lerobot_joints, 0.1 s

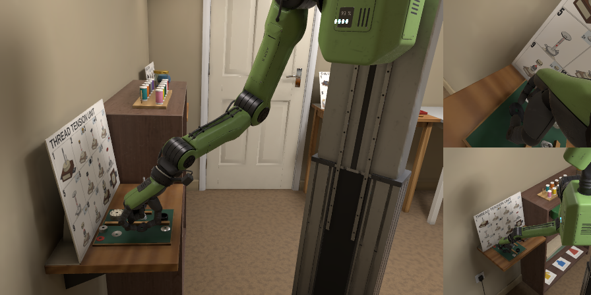R joints -6 20 83 -45 34, 439 -339 29, 0 0 -100, 90 -44 0, 13, tips 17 27 107, 17 66 108, 7 45 63, -10 42 56. Torso joints 887. Base. Camera 848 272 516, -71 -61 -34, -66 75 4
{"j1.pos": -5.8, "j2.pos": 19.9, "j3.pos": 83.4, "j4.pos": -45.0, "j5.pos": 33.9, "grip.pos": 14, "thumb_x.pos": 17.1, "thumb_y.pos": 27.2, "thumb_z.pos": 106.6, "index_x.pos": 17.5, "index_y.pos": 65.9, "index_z.pos": 108.0, "middle_x.pos": 6.6, "middle_y.pos": 44.6, "middle_z.pos": 62.9, "ring_x.pos": -10.0, "ring_y.pos": 42.2, "ring_z.pos": 56.2, "t1.pos": 887.1, "forward.pos": 0.0, "left.pos": 0.0, "turn_left.pos": 0.0}

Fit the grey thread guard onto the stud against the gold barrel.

{"j1.pos": -7.0, "j2.pos": 21.3, "j3.pos": 85.2, "j4.pos": -46.4, "j5.pos": 36.7, "grip.pos": 0, "thumb_x.pos": 17.4, "thumb_y.pos": 33.6, "thumb_z.pos": 104.0, "index_x.pos": 18.6, "index_y.pos": 59.1, "index_z.pos": 105.2, "middle_x.pos": 6.5, "middle_y.pos": 44.9, "middle_z.pos": 62.8, "ring_x.pos": -9.9, "ring_y.pos": 42.4, "ring_z.pos": 56.0, "t1.pos": 887.1, "forward.pos": 0.0, "left.pos": 0.0, "turn_left.pos": 0.0}
